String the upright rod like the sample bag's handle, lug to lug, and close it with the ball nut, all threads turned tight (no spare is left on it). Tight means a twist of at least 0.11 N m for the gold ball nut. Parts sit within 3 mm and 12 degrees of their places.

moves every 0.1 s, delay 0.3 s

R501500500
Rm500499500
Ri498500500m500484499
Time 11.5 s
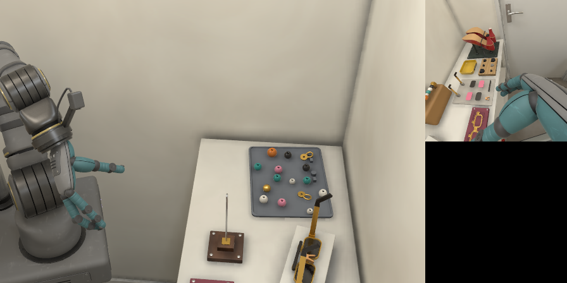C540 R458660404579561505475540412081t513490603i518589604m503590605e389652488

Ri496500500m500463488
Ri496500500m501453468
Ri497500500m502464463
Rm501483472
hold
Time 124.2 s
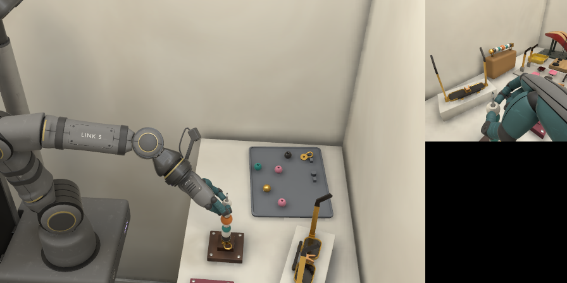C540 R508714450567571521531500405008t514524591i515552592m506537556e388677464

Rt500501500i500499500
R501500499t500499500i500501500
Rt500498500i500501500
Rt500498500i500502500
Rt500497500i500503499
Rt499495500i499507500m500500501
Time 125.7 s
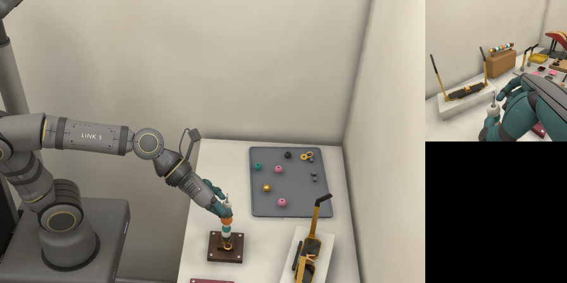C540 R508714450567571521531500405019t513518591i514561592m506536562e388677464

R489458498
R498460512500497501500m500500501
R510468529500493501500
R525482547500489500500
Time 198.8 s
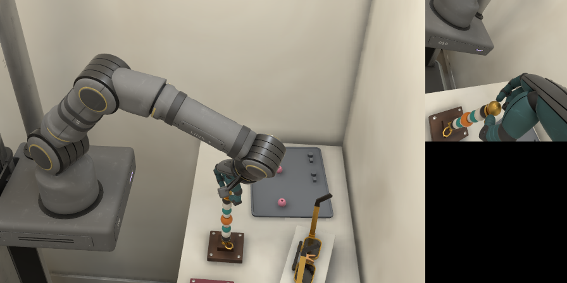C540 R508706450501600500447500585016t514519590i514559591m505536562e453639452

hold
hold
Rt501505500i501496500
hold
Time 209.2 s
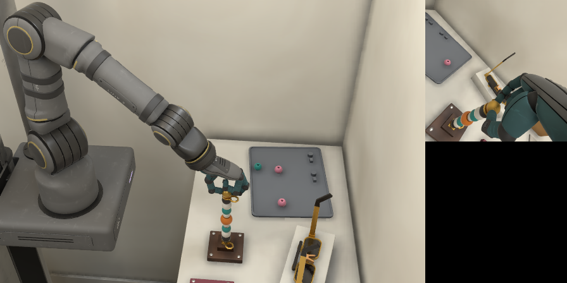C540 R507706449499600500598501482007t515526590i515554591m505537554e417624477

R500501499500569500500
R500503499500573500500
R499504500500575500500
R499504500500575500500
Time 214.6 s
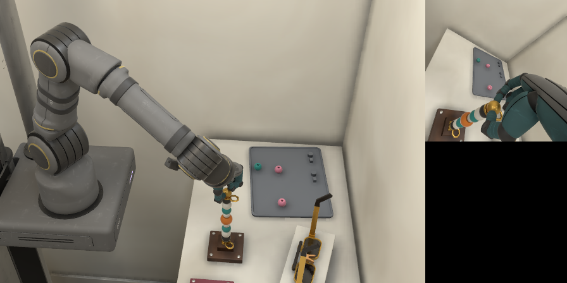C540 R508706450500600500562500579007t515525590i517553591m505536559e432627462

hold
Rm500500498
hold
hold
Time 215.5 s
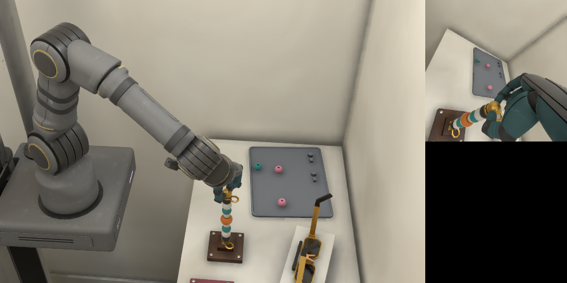C540 R508706449500600500562500579007t514526591i515553592m505537553e432627462

R500500500500518500500
R500500500500540500500
R500500499499559500500
R499500499499567500500
R499500499500554499500
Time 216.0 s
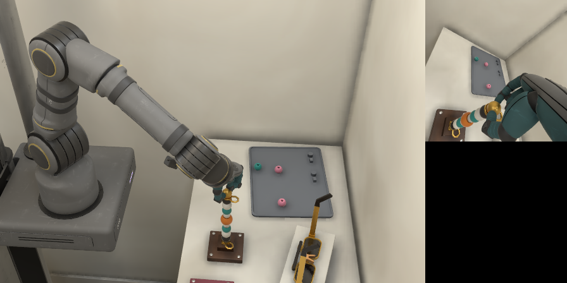C540 R508706449500600500568500573007t514526591i515553592m505537553e431627462

R500500499500533498500
hold
hold
hold
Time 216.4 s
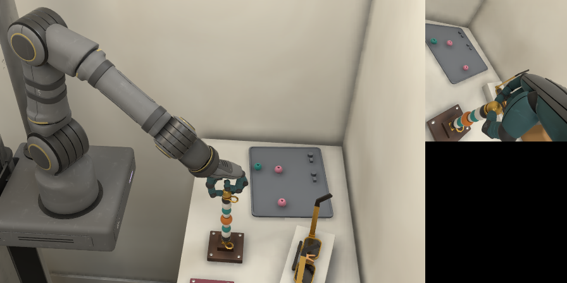C540 R507706449500600500599500515007t514526591i515553592m505537553e419624472

hold
R500500500500516501500
R500500500500532501500e493500520
R500500500500546500500
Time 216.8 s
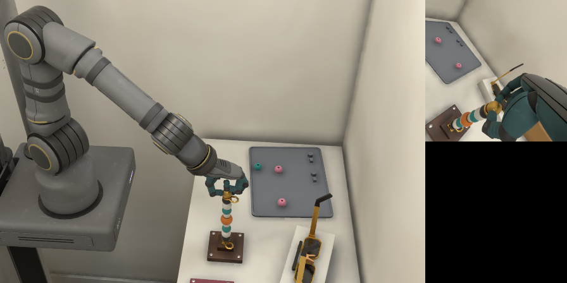C540 R508706449501600500599499511007t514526590i515553592m505537553e418624473

R500499500500551500500e501505543
R501499500500552499500
R501500499500546499500
R501501499499531500500
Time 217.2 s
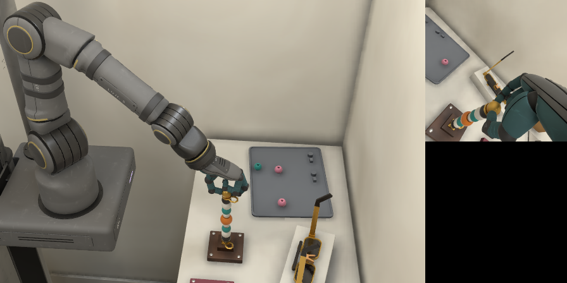C540 R507706449499600500598501479007t514526591i515553592m505537553e417625477

R500501499500517500500
hold
hold
hold
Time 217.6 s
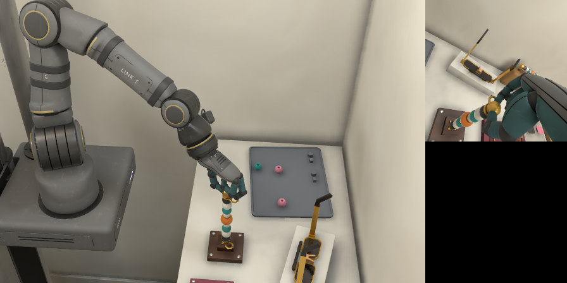C540 R507706449500600500579500438007t514526591i515553592m505537553e419627491

hold
R500499500500522500500e513513530
R500499499500545500500
R500500500500564500500
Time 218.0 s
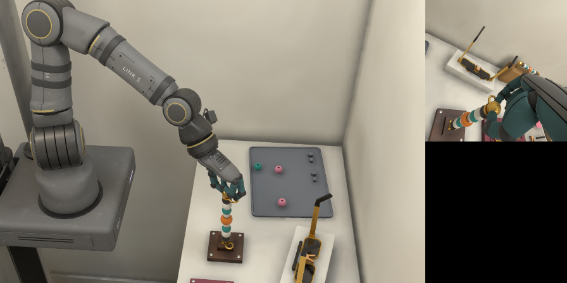C540 R507706449500600500577500436007t514526591i515553592m505537553e420628493

R500501500499567501500
R500503500499551501500
hold
R500502499500513500500
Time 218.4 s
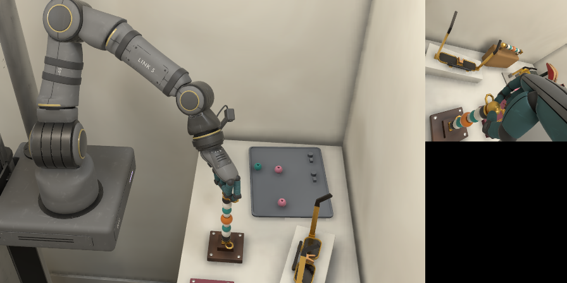C540 R507705450500600500533500405007t514526591i515553592m505537553e430638510

R499501499
hold
hold
R500501499500517500500
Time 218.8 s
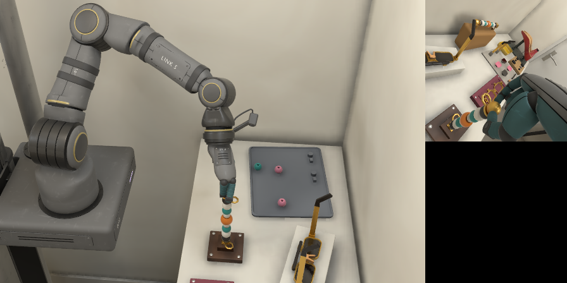C540 R507706450500600500507500400007t513526591i515553592m505537553e436643514

R500500500500535500500
R501501500500550500500
R501501500500554500500
R500501500500541500500
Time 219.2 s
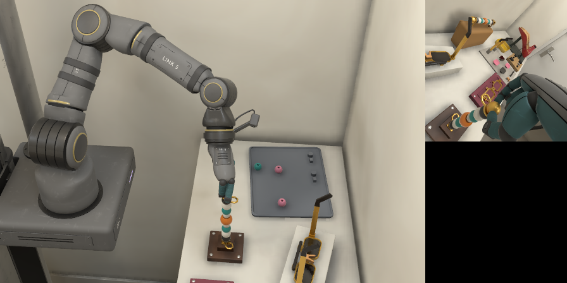C540 R507706450500600500499500400007t513526591i515553592m505537553e437644515

hold
hold
hold
hold
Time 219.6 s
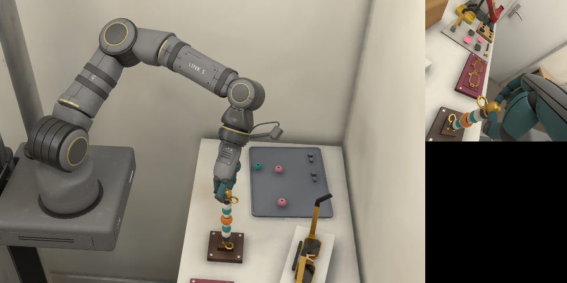C540 R507706450500600500450500414007t513526591i515553592m505537553e450653515

hold
R501501499500498500500t503510495i502490495
R501501500500494500500t499500500i500499500
R501501500501485500500t500499500i500501500
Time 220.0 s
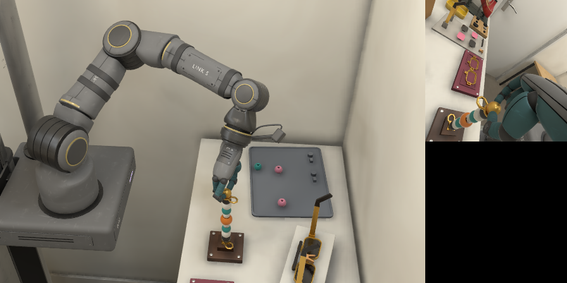C540 R507706450500600500445500416007t513526591i515553592m505537553e452654514

R501501500501472500500t500498500i500502500
R500500499501456500500t500497500i500503500
R500500498500441500500t499497501i499503500
R500499498500432500500t500494500i499506499m500499503
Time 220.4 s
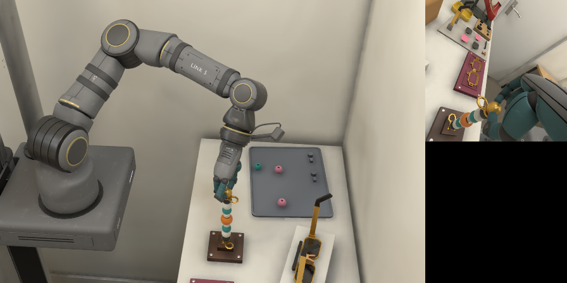C540 R507706450500600500456500410009t513524590i515554592m505537553e450653515

R500500498500428500500t500497500i499504500m500500505
R500500499500427500500t501499500m500500506
R501501499500427499500m500500505
R501502500500432499500m500500504
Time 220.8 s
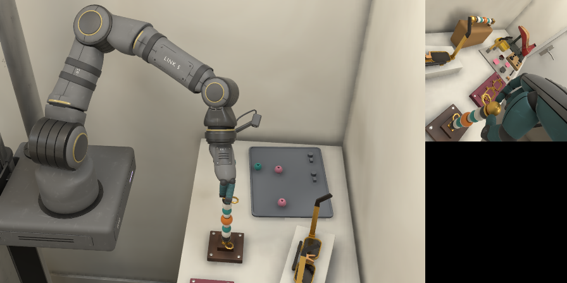C540 R507706450500600501522501402016t513519591i514559592m505537556e433640512

R501504499499437500500m500500503
R501506499499442501500i500499499
R501505498499445501500
R501504498499447500500
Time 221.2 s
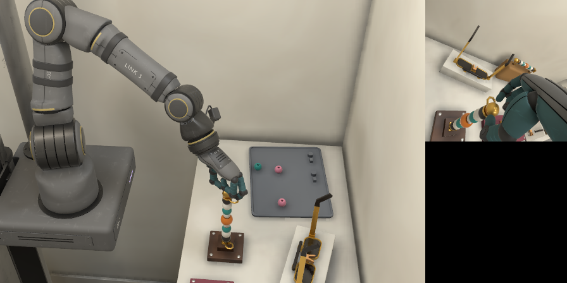C540 R508705450501600501583500444016t513520591i514560592m505537561e418626489

R501502498499444500500
R502500499500437499500
R503499499500431499500
R503498499501427498500
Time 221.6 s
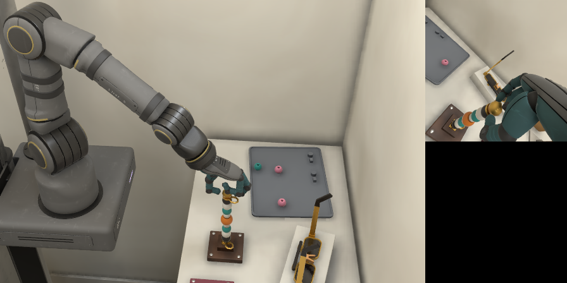C540 R507706450499600501600501492015t513520591i514559591m505537562e417624477

R501499499501438498500
R500499499501459498500
hold
hold
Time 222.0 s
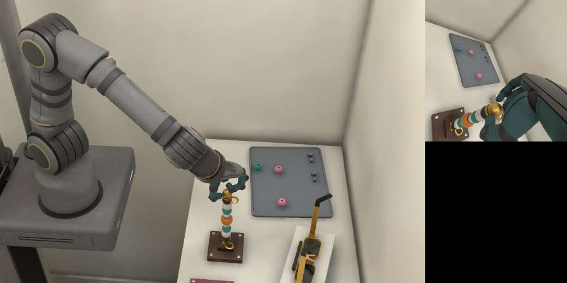C540 R508706450499600499580501560015t513520591i514559591m505537562e426625467

hold
hold
hold
Rt501505499i500495500
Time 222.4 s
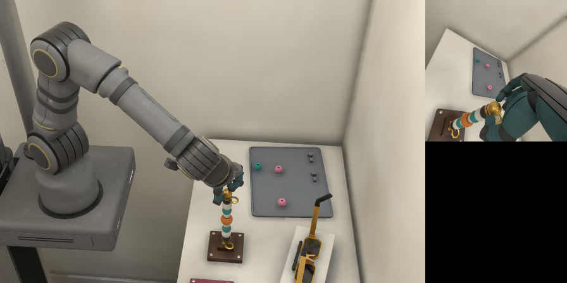C540 R508706450501600500562500579015t513520591i514559591m505537562e432627462

hold
Rt501504500
Ri501495500
Rt500497500i500499500
Rt500505497i501493497m500500499
Rt501514493i502487492m500500497
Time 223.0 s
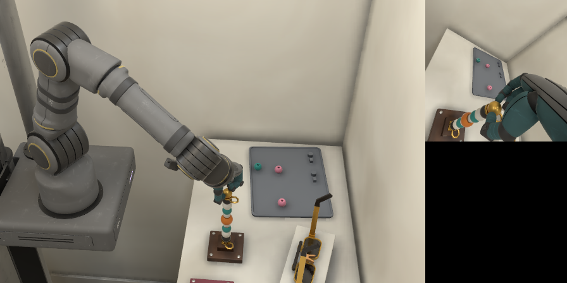C540 R508706450501600500562500579009t514524591i515555591m505537562e432627462

Rt502519490i503483489
Rt502518491i503484491m500500497
Rm500500497
Rt501515493i501486493
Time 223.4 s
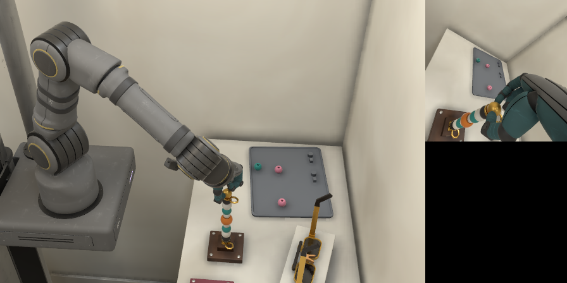C540 R508706450501600500562500579008t514524590i515552591m505537560e432627462

Rt501516491i501484491m500500497
Rt502518490i502482490
Rt502519489i501482489m500500498
Rm500500498
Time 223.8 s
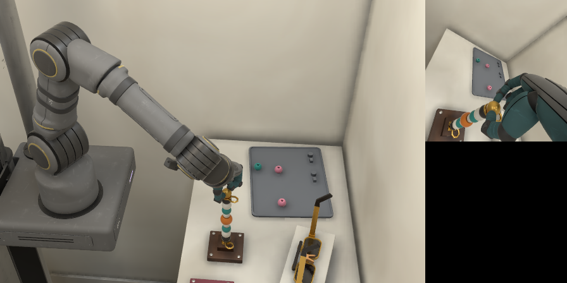C540 R508706450501600500562499579007t515525591i517553591m505537557e432627462

R501501499
Rm500501498
hold
hold
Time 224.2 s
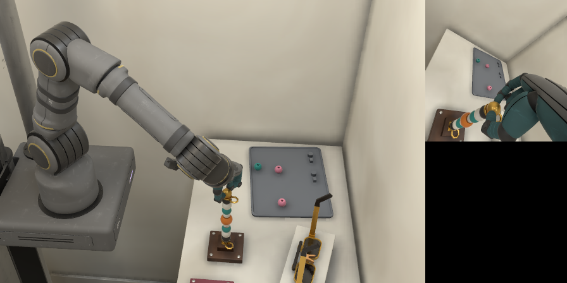C540 R508706450501600500562499579007t515525591i516553591m505537554e432627462

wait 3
R500501500500512501500
R500501499499533501500
R500501499499554501500
R499501499499567500500
R499501499500560499500
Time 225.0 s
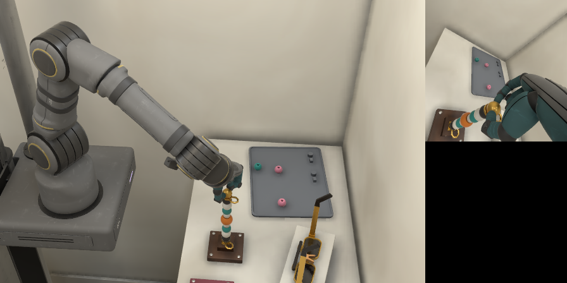C540 R508706450500600500566500575008t514525591i516553591m505538553e432627462

R500500499500540498500
hold
R501500499500508499500
hold
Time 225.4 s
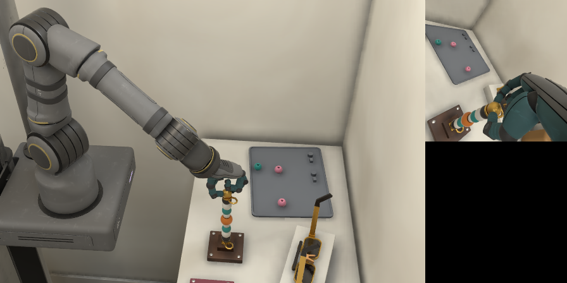C540 R508706449499600500598501522007t512525590i516553591m505538553e421624471

hold
hold
hold
R500500499500516501500t506519489
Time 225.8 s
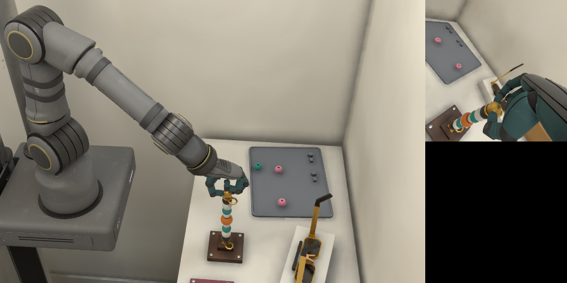C540 R508706449501600500599499510007t513525590i516553592m505538553e418624473

R500500499500532501500e493501521
R500500499500541500500
R501500499499532499500
hold
hold
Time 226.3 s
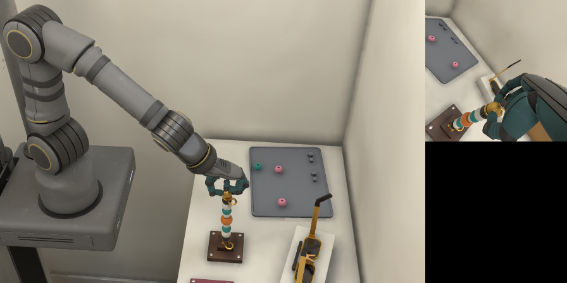C540 R508706449500600500600500498007t513525591i516553592m505538553e417624474

hold
hold
hold
R500500499501510501500
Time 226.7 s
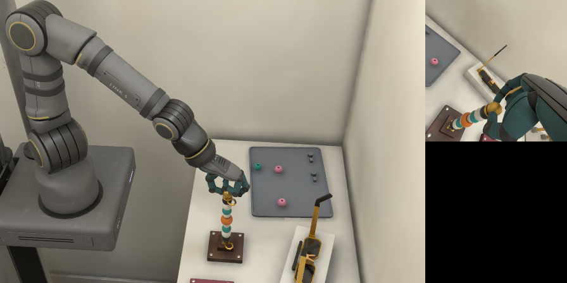C540 R508706449500600499596499471007t513525591i516553592m505538553e416625480

R499500499501518501500
R499500499500519500500
hold
R500500499500506500500
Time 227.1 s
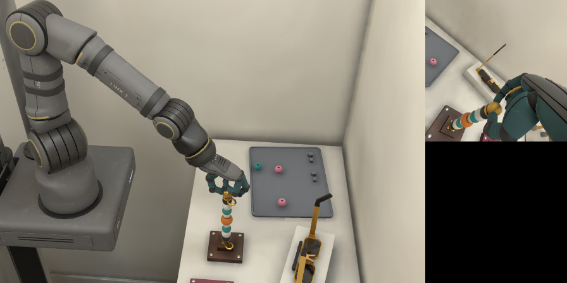C540 R508706449500600500595500467007t513525591i516553592m505538553e417625481

hold
hold
Rt506519488
R500500500500503500500e502502508
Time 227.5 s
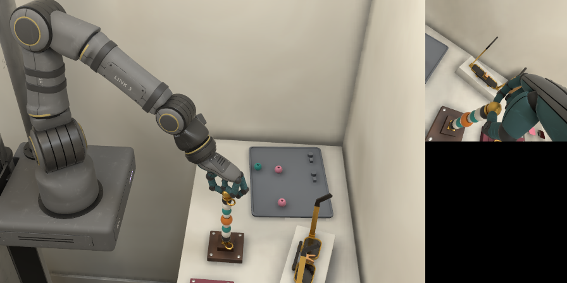C540 R507706449500600500589500455007t513525591i516553592m505538553e417625485

R500499500500519500500e508507528
R500499500500538500500
R500500499500540500500
R500501499499529501500
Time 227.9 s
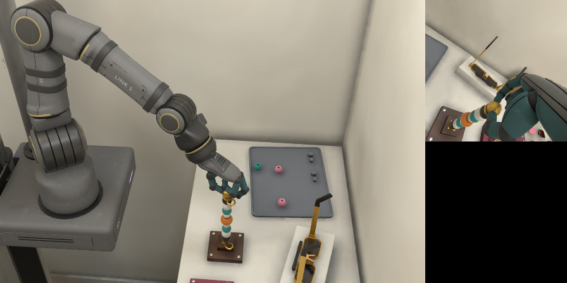C540 R507706449500600500587500451007t514525591i516553592m505538553e418626487

hold
hold
R500501499500502500500
hold
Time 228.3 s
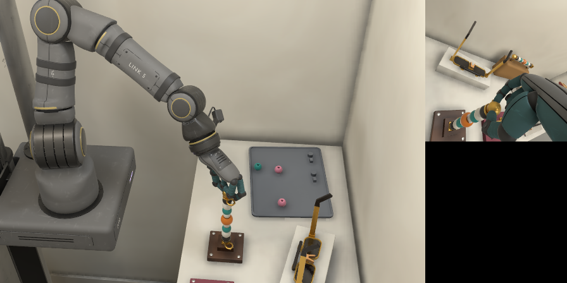C540 R507706449500600500566500425007t514526591i516553592m505538553e422630498

hold
R500500499500510500500
R500501499500518500500
R500501500500518500500
hold
